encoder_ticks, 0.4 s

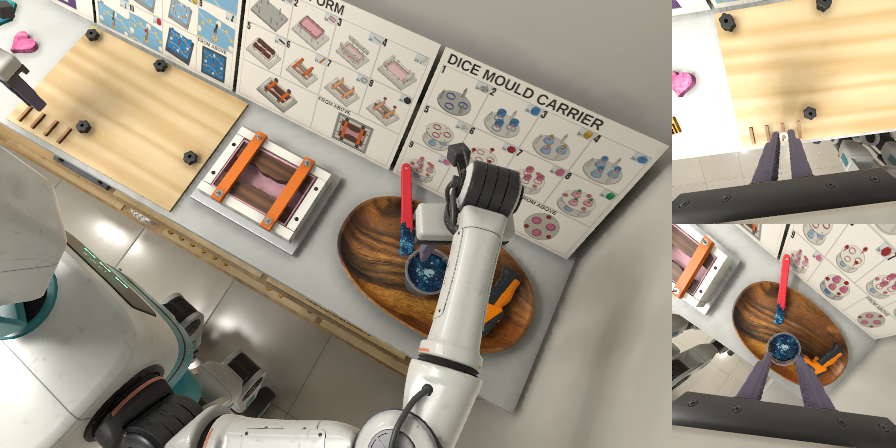R joints 129 47 -126 77 -64 91 -17, 514 -363 212, 0 0 -100, 63 -78 0, 45. L joints 110 109 -98 117 89 -103 19, 268 517 102, 0 1 -100, 18 -98 -1, 15. Torso joints 381. Base. Camera 239 -361 962, 25 21 -94, 64 -77 0
3516,2585,618,2926,1314,3086,1857,45,3300,3284,933,3382,3060,879,2269,15,381,0,0,2048

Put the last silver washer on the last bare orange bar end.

3515,2586,618,2926,1314,3086,1857,45,3264,3107,923,3432,3110,942,2495,11,381,0,0,2048
